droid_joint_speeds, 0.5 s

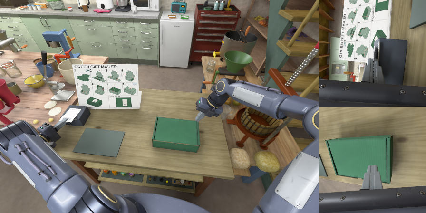R joints 8 44 27 82 -21 61 19, 533 -84 172, -3 34 -94, 7 -94 -34, 0. L joints 64 60 -20 64 -79 -90 -50, 435 654 87, 98 -21 -6, -7 -1 -100, 0. Torso joints 527. Base. Head 11 47. Camera 52 18 741, 67 14 -73, 20 -98 0

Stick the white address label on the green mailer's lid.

[0.00, 0.00, 0.00, 0.00, 0.00, 0.00, 0.00, 1.00, -0.22, -0.44, -0.06, 0.70, -0.11, 0.04, -0.21, 1.00, 0.000, 0.000, 0.000, 0.000, 0.00, 0.00]
